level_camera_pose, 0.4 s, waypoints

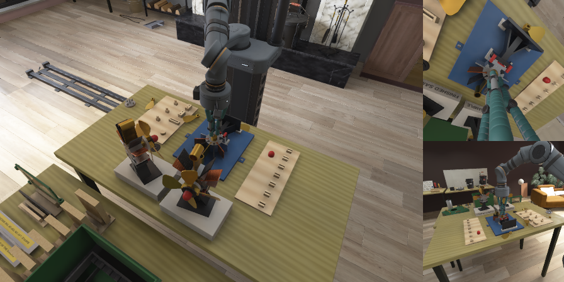R 16 654 666, -1 100 0, 69 0 72, 12. Base. Camera 745, 1 73 69, 100 -1 0
R504663417499600500569500572012 B500500500

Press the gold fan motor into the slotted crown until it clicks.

R504668416500600500569500572012
